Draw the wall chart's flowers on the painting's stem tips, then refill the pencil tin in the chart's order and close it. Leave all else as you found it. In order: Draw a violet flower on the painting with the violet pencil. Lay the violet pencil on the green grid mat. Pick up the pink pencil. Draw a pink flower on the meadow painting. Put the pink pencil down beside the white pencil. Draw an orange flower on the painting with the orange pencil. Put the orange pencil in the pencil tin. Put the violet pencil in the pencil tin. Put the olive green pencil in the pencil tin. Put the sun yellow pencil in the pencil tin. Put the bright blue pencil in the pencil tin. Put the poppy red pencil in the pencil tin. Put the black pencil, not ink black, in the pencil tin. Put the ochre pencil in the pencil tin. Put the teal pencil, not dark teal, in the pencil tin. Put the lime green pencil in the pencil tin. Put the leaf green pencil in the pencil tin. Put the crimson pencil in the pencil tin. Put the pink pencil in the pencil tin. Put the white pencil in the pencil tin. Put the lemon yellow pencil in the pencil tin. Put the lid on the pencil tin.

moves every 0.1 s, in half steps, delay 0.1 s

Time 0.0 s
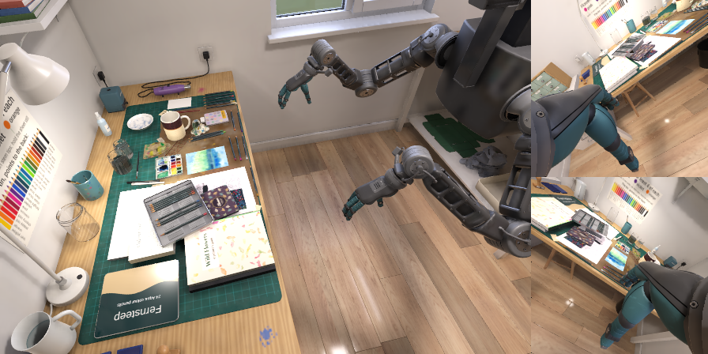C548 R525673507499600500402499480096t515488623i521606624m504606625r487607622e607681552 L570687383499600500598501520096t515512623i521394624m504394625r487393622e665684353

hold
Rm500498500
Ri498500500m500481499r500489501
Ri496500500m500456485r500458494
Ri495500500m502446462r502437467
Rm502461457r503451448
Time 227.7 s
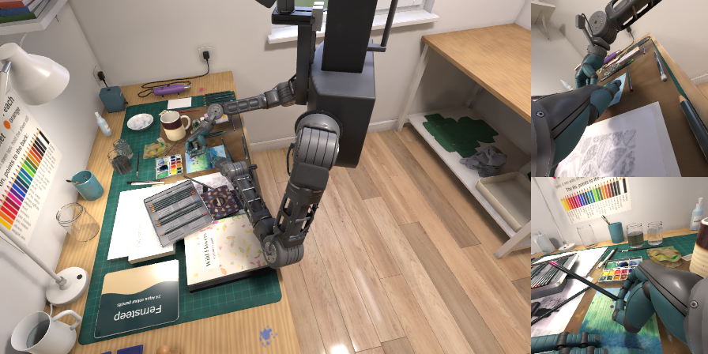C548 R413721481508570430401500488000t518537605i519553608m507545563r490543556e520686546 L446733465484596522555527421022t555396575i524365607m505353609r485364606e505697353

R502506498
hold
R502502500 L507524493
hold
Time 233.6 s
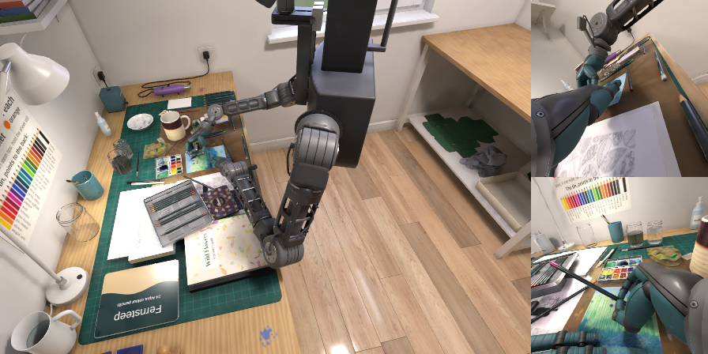C548 R413722481508570429401500488000t518537605i519553608m507545563r490543556e520687545 L446733465484596522555527421022t555396575i524365607m505353608r485364606e505697353

R506500499
R506498499
R504496499 L507524493
R502492498
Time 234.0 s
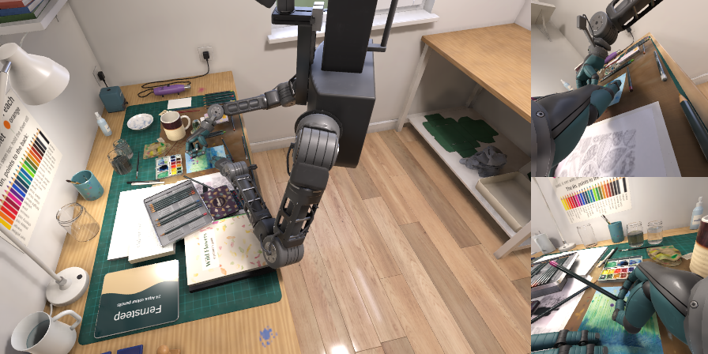C548 R413722481508570429401500488000t518537605i519553608m507545563r490543556e520687545 L446733465484596522555527421022t555396575i524365607m505353608r485364606e505697353

R502488500
R502492500
hold
hold
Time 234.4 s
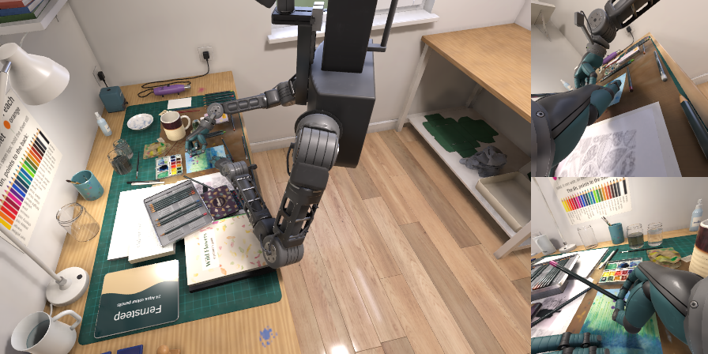C548 R413720481508570429401500488000t518537605i519553608m507545563r490543556e520686546 L446733465484596522555527421022t555396575i524365607m505353608r485364606e505697353

hold
hold
hold
hold
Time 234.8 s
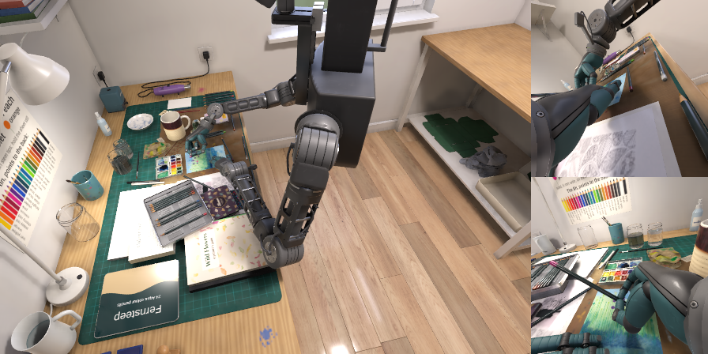C548 R413720481508570429401500488000t518537605i519553608m507545563r490543556e520686546 L446733465484596522555527421022t555396575i524365607m505353608r485364606e505697353

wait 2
L507524493
hold
R503500495
R501502484
R501504469
R499504458
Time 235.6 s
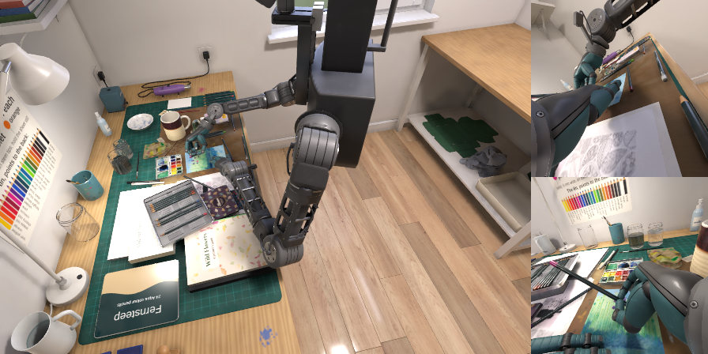C548 R413720479508570430401500488000t518537605i519553608m507545563r490543556e520687545 L446733465484596522555527421022t555396575i524365607m505353608r485364606e505697353

R499502454
R501504451
R501504451 Li500511509
R500502460502500498500e486500488
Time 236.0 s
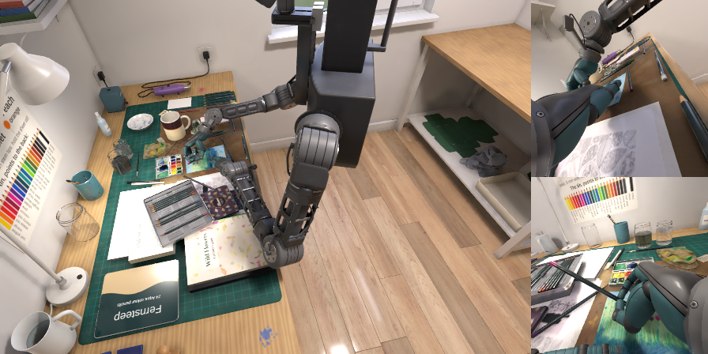C548 R412721468508570429401500488000t518537605i519553608m507545563r490543556e517688540 L446733465484596522555527421022t555396575i524365607m505353608r485364606e505697353

R501502469
R502506486
R503508493
R502508500
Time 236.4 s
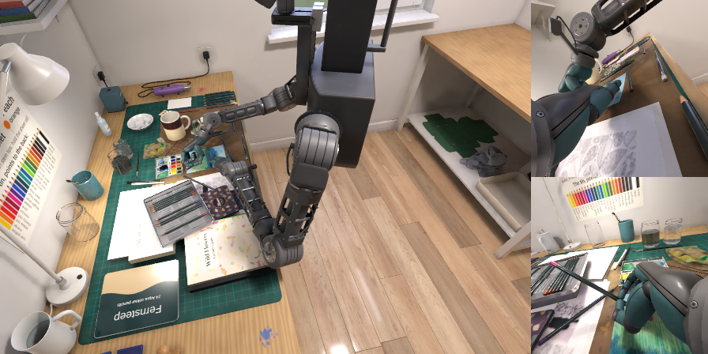C548 R412721465509571430401501488000t518537605i519553608m507545563r490543556e516688539 L446733465484596522555527421021t555396575i524366607m505353609r485364607e505697353

hold
R504504499
hold
hold
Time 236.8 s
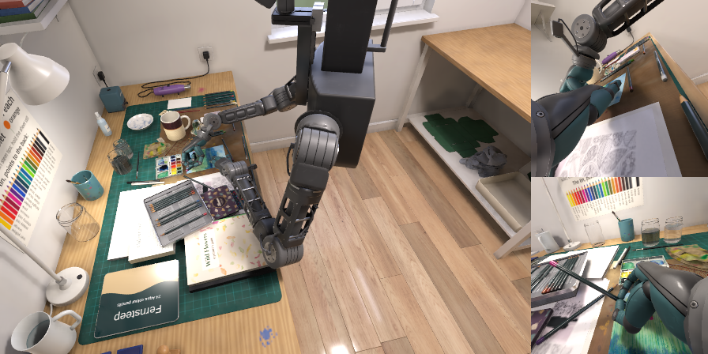C548 R412722465509571430401501488000t518537605i519553608m507545563r490543556e516688539 L446733465484596522555527421021t555396575i524366607m505353609r485364606e505697353

hold
hold
L507524493
hold
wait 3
